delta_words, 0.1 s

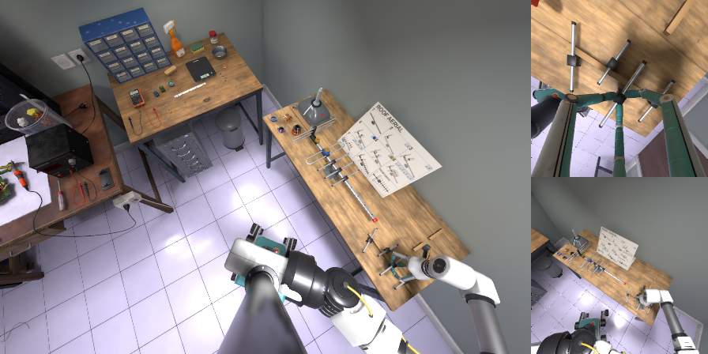R 583 960 -59, 1 100 0, 53 -1 -85, 18, tips 0 -12 198, 15 9 199, -15 8 199. Base. Camera 1036, -1 93 36, 100 1 0

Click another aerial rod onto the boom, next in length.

R left 36 up 10 away 61 tipaway 0 close 2t500520492i469483486m531482485 B500500500
